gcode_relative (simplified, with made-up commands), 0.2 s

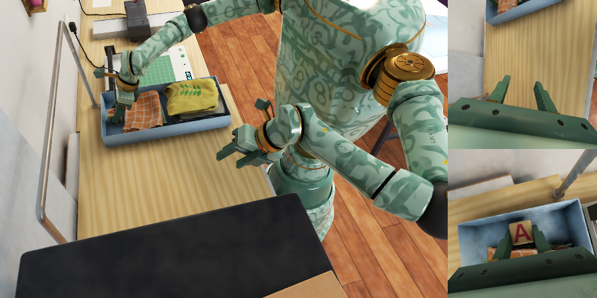R 645 -262 32, 47 -7 -88, -15 -99 -1, 39. L 424 163 168, 46 -41 -79, -76 28 -59, 50. Base. Camera 649 605 795, -27 -58 -76, -91 41 1

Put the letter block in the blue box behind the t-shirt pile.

T1 G91 G1 X0.6 Y-0.2 Z-0.1 A0.0 B0.0 C0.0 S58.4
